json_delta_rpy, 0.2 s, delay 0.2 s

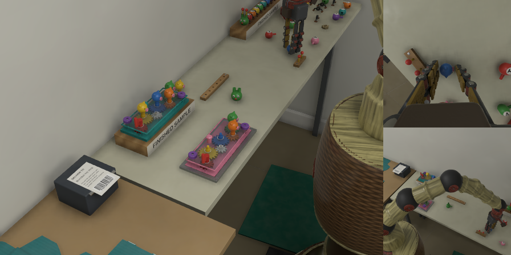R 359 -583 35, -1 1 -100, 72 -70 -1, 41. Base. Camera 247 1080 931, 23 -75 -62, -96 -28 -2

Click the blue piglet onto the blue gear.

{"arm": {"position": {"x": -0.6, "y": 0.6, "z": -0.5}, "grip": 0.19}}
